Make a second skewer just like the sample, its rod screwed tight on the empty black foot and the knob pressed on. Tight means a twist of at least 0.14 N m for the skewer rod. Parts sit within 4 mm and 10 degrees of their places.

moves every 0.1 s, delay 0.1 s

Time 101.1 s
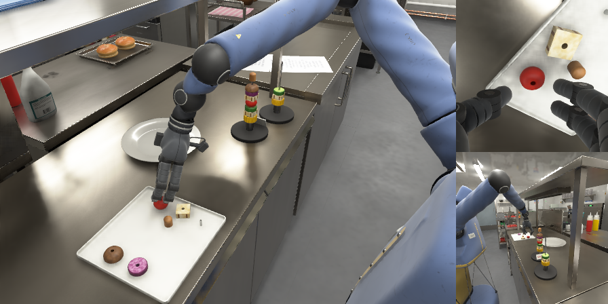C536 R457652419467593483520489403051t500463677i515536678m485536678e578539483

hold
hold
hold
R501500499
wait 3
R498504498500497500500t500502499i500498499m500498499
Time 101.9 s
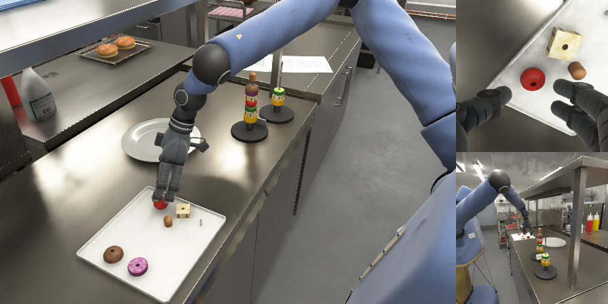C536 R457652420467593483520489403051t500463677i515536678m485536678e578540483

R496510497500494500500t500506499i500496499m500496499
R495513496500495500500t500502500i500499500m500499500
R495514495501497500500t500504500i500497500m500497500
R496512495t500498501i500500501m500500501
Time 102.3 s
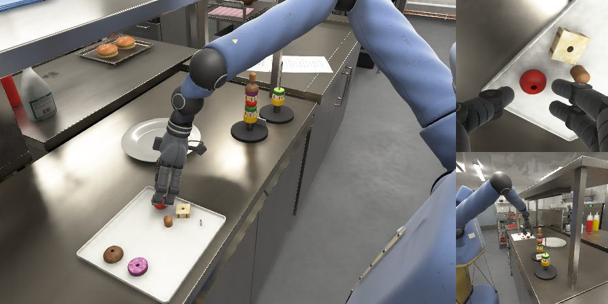C536 R456657419468593481526489404045t500466676i515534678m485534678e575543483

R497510496500500501500
Rt500498500
R500502499
R500499499
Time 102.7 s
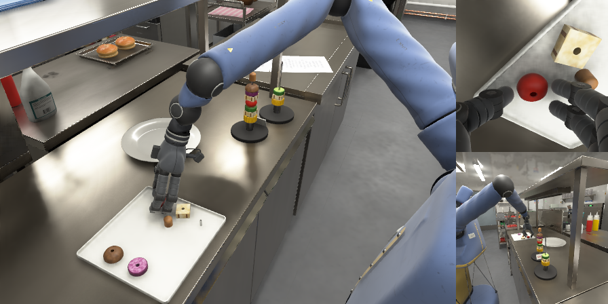C536 R455661418468593481527490404046t500465677i515534678m485534678e573545484

Re499498498
hold
hold
hold
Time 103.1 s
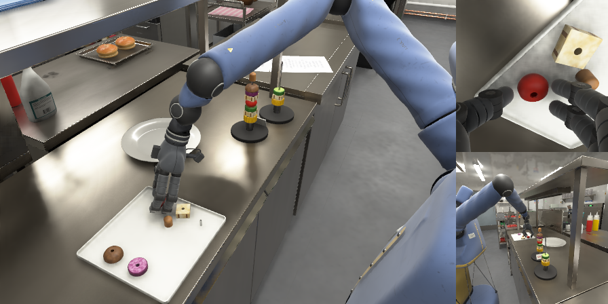C536 R455661418468593481527490404046t500465677i515534678m485534678e573544483

hold
Rt500503501i500498501
hold
Ri500498501
Rt500503501i500498501
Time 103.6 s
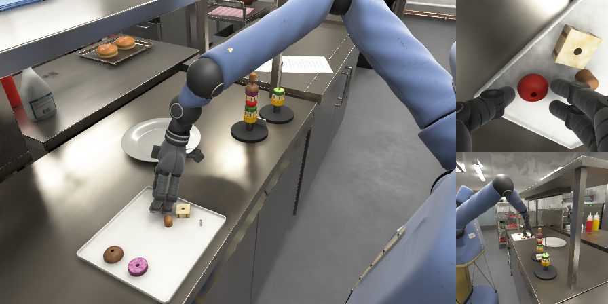C536 R455661418468593481527490404041t500469678i515531680m485534678e573544483

Ri500498501
Rt500503501i500498501
Rt500503501i500497501
Rt500504500i500497500
Rt500504500i500496500
Rt500504500i500495499
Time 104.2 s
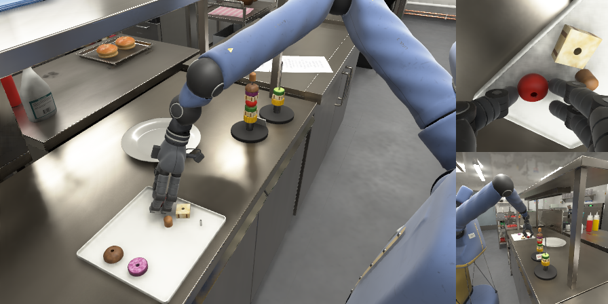C536 R455661418468593481527490404037t500472679i515530681m485534678e573544483

Rt500504500
hold
R500498498
R501488499
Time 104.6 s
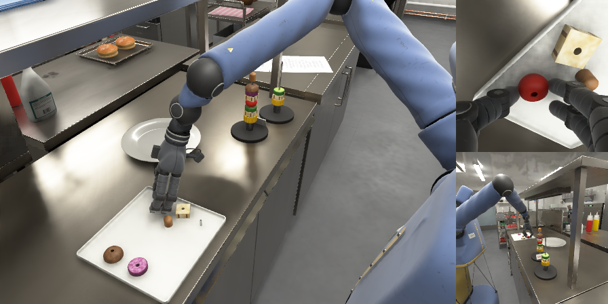C536 R455660418468593481527490404036t500473679i515530681m485534678e573544483

R503476502
R511467510500502500500
R521466519500504500500
R530470527500505499500e540485512
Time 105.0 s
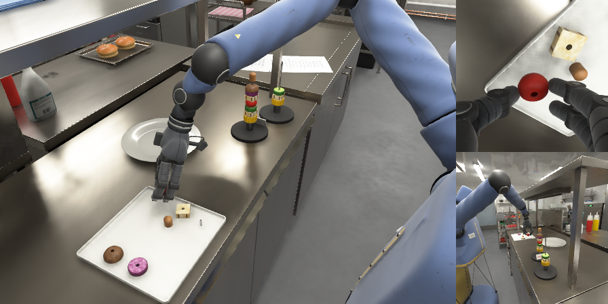C536 R461647424467593482523490403036t500473679i515530681m485534678e583539485

R534474532501505499500e545486513
R536476533501506499500e548490514
R536477533500506499500e549494514
R536477534500506499500e549494512
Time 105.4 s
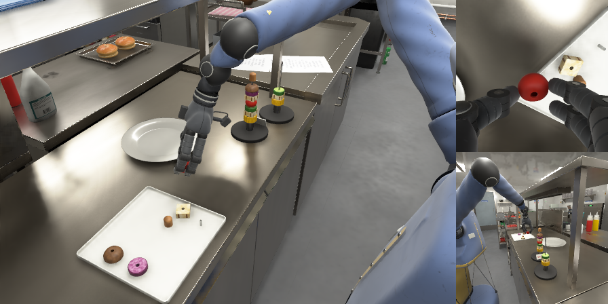C536 R475638437465593485516490402036t500473679i515530681m485534678e604533490

R536477534500506499500e549495511
R536476534500506499500e549496509
R536477534501506499500e549497507
R536477534501506499500e548499505
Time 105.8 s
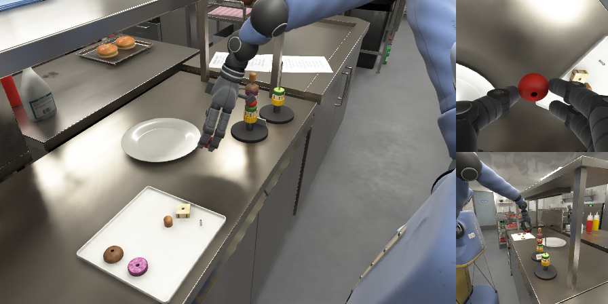C536 R491629452464593488507490401036t500473679i515530681m485534678e626531494

R536477533501506499500e547500504
R536477534500506499500e547500502
R536476534500506499500e546501501
R536476534501506499500e544503499
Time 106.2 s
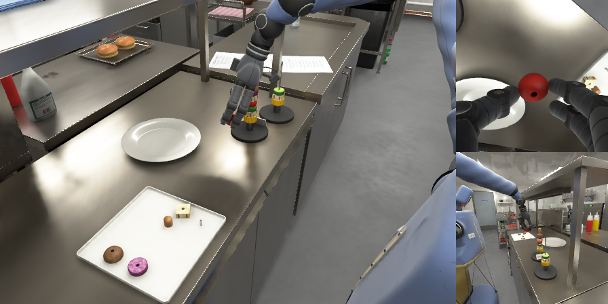C536 R507619467463592491498489401036t500473679i515530681m485534678e647531495

R536476533501506499500e542503498
R535476533501506499500e541504497
R535476534501506499500e539504496
R535478535500506499500e537505496
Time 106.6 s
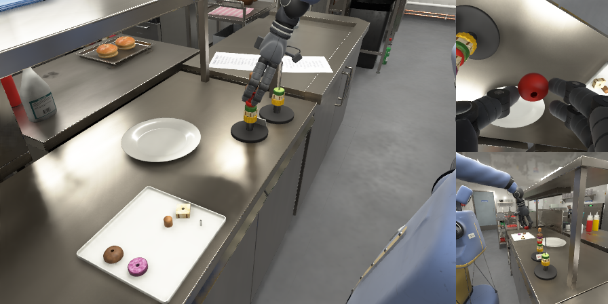C536 R525608483462592495488490401036t500473679i515530681m485534678e666533493

R535478536500507499500e534505496
R533480539501507499500e530506496
R531482541501507499500e525506496
R528485544501507499500e520506497
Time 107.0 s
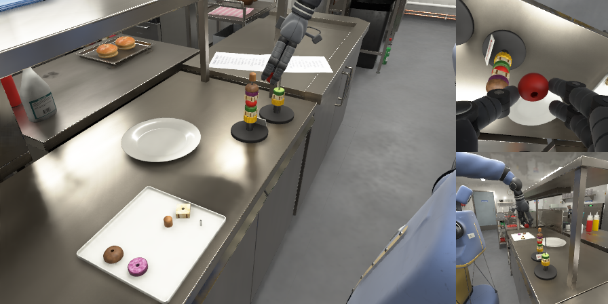C536 R538602498462592497480489403036t500473679i515530681m485534678e680536491

R525488547501507499500e516506498
R522492549501507499500e510506500
R519494550501507499500e507505501
R517496551501507499500e503504502
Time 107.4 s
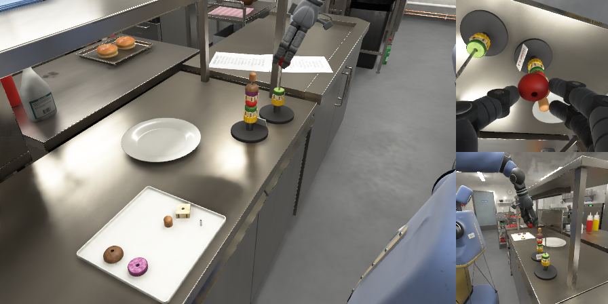C536 R548598519462593501470489405036t500473679i515530681m485534678e685538491

R515497551501507499500e499504503
R508498548502506499500e493502504
R500499543502506499500e487500505
R491500529e483498505
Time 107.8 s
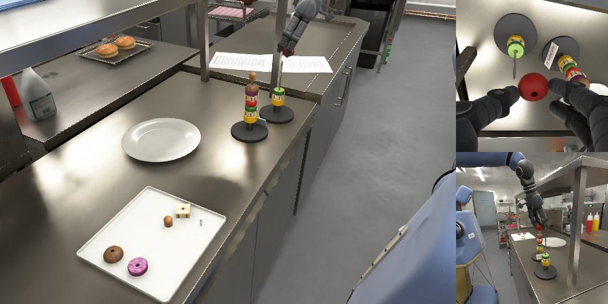C536 R553598540463593504462489408036t500473679i515530681m485534678e683539492

R485501514e483498504
R489499504e490499503
R496498499e497501502
Re501502501
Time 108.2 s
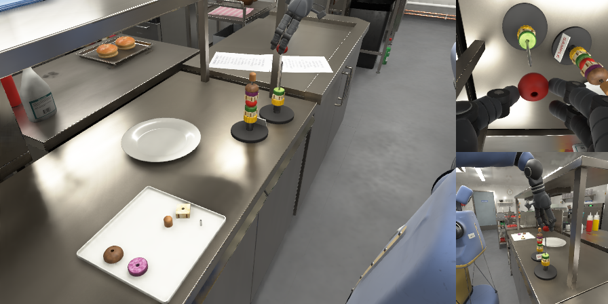C536 R549598544464593505461490408036t500473679i515530681m485534678e678537493

R500499499
R500500499
R501507498500500501500
R504515498500500502500
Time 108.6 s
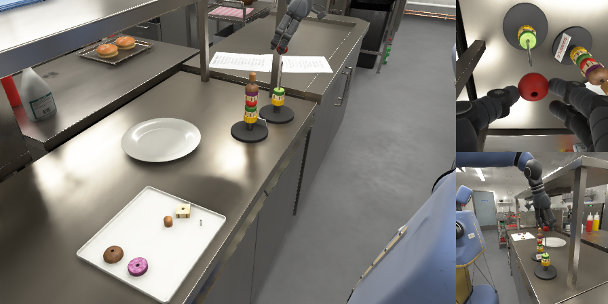C536 R549601544463593506461490409036t500473679i515530681m485534678e679539493

R504518498
R502517498
R499518498
R499520498e504510505
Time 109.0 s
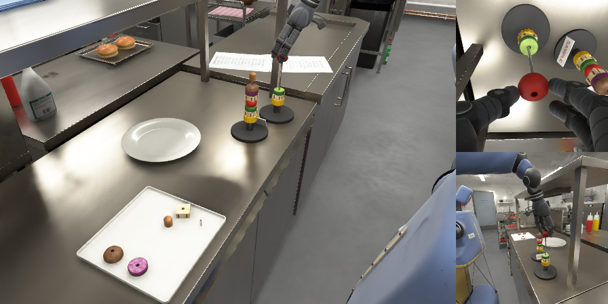C536 R550610544462592506461490408035t500474679i515528681m485534678e682544496

R500529499e505516508
R501538498e506531516
R501543498e506535517
R500540499
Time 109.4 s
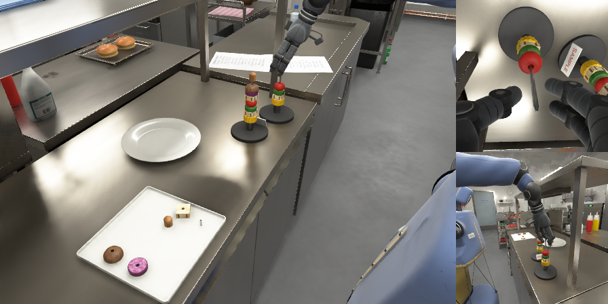C536 R550624544462592505461490409031t500476679i515525680m485534678e684554501

R500529498
R500518497
R500508498
hold
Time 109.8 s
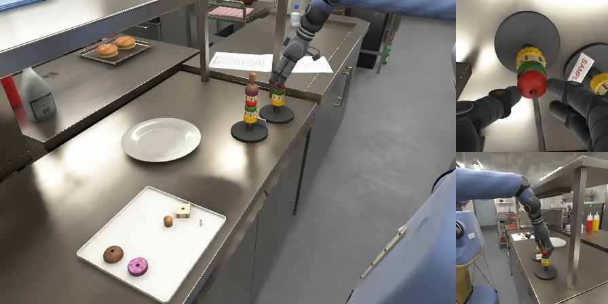C536 R550633544462592506461490408033t500475679i515527680m485534678e685559503

Rt500502500
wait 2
Rt500501500i500499500
Rt500499500i500501500m500501500
Rt500497500i500502500m500503500
Rt500496500i500503500m500504500
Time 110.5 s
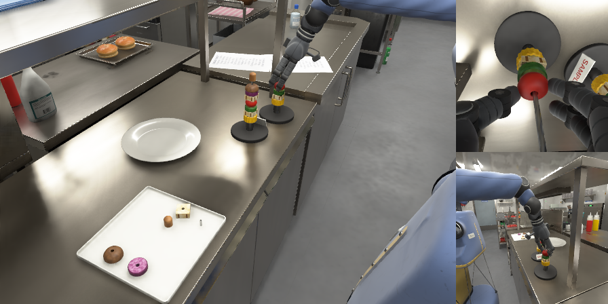C536 R550634544462592506461490408036t500473679i515529681m485534678e685559503

Rt500495500i500504500m500505500
Rt500488498i500509498m500510500
Rt500491498i500506498m500506500
Rt500495498i500503498m500502500
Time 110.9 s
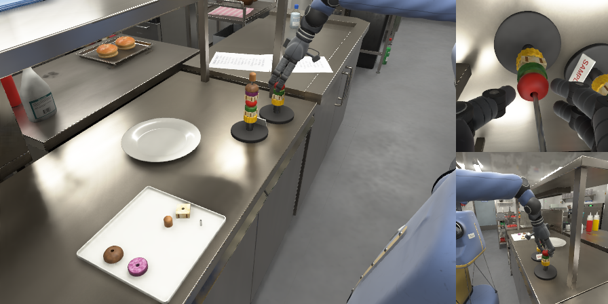C536 R550634544462592506461489408054t500463678i515536679m485543679e685559503

Rt500500499m500497500
R502497498500501500500t500501499m500494499
R509492496500503500500i500499500m500493500
R517487493500506500500m500495500
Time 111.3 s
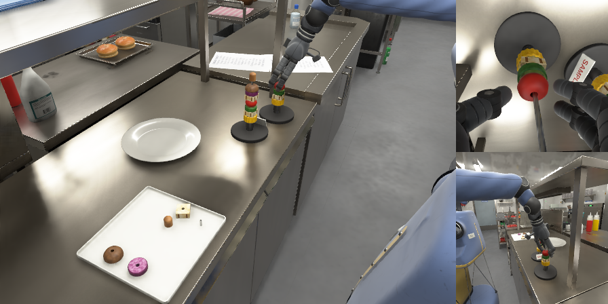C536 R552632543462592507458489410051t500463677i515536678m485537678e687559502

R524482489500507500500e524503492
R525480484500506501500e525502490
R514484472501498500500
R499491461501488500500
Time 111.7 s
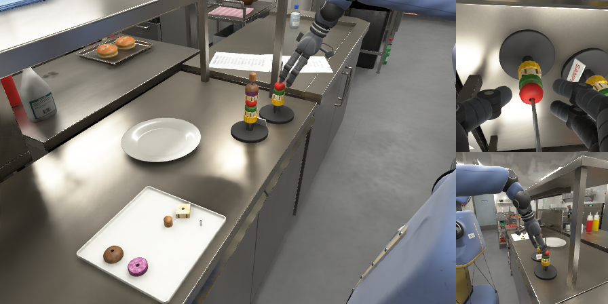C536 R560626536461592509455489412050t500463677i515535678m485535678e697560498

R490496456500482500500
R488498455499481501500
R487498454499480501500e499498500
R487497453499480501500
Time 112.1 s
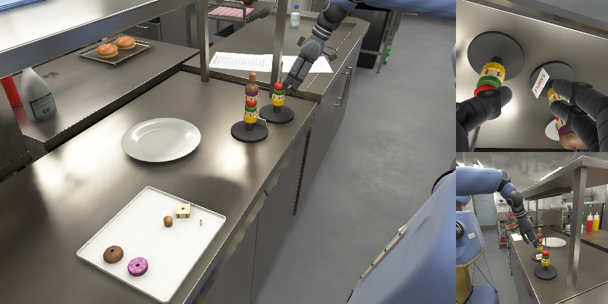C536 R555625518459591499479490403050t500463677i515535678m485535678e697559498

R487497453499480502500
R487498454499480502500
R487498455499480501500e492496502
R486498454499480501500e489492501
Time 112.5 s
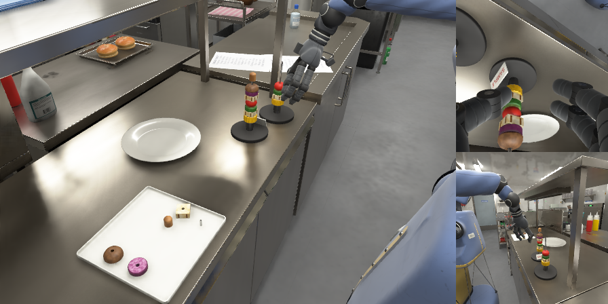C536 R549624496460591486511490401050t500463677i515535678m485535678e693557498

R484498454499480501500e485493503
R481501454499480501500e479493505
R477504457499481501500e473491506
R473506460499483501500e468490506
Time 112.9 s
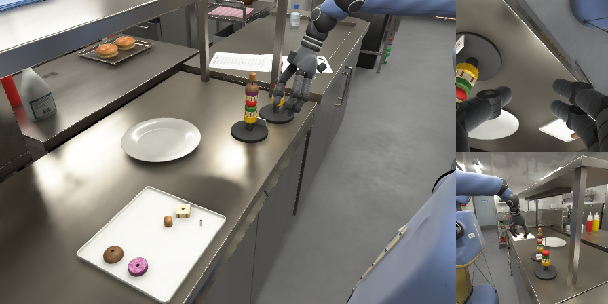C536 R540626478465590475538490408050t500463677i515535678m485535678e683551500

R471508464499485500500e464491506
R471509467499486500500e462492506
R470510470499488500500e461493505
R470511472500489500500e459493504
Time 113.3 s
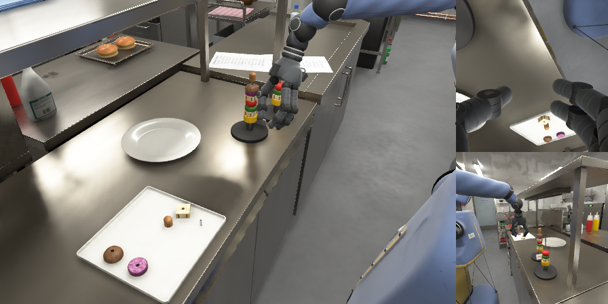C536 R529629466470591470553489416050t500463677i515535678m485535678e666546501

R470511472500489500500e458495504
R470510471500488500500e456495503
R470510471500488500500e456496501
R471511472500489500500e456497499
